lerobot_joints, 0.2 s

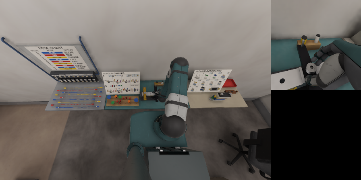R joints 15 77 120 -59 35, 468 -78 93, 26 29 -92, 74 -68 -1, 37, tips 14 21 124, 24 73 125, 7 73 125. Torso joints 964. Head 0 62. Camera 4 173 1037, 47 0 -88, 0 -100 0
{"j1.pos": 15.2, "j2.pos": 76.7, "j3.pos": 120.3, "j4.pos": -59.3, "j5.pos": 35.2, "grip.pos": 38, "thumb_x.pos": 14.4, "thumb_y.pos": 20.9, "thumb_z.pos": 124.3, "index_x.pos": 23.8, "index_y.pos": 72.8, "index_z.pos": 124.9, "middle_x.pos": 6.8, "middle_y.pos": 72.8, "middle_z.pos": 124.6, "t1.pos": 964.4, "pan.pos": 0.0, "tilt.pos": 62.0}

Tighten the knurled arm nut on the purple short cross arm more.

{"j1.pos": 15.3, "j2.pos": 76.0, "j3.pos": 120.9, "j4.pos": -59.2, "j5.pos": 35.2, "grip.pos": 38, "thumb_x.pos": 14.6, "thumb_y.pos": 21.1, "thumb_z.pos": 124.4, "index_x.pos": 23.8, "index_y.pos": 72.6, "index_z.pos": 124.9, "middle_x.pos": 6.8, "middle_y.pos": 73.5, "middle_z.pos": 124.7, "t1.pos": 964.5, "pan.pos": 0.0, "tilt.pos": 62.0}
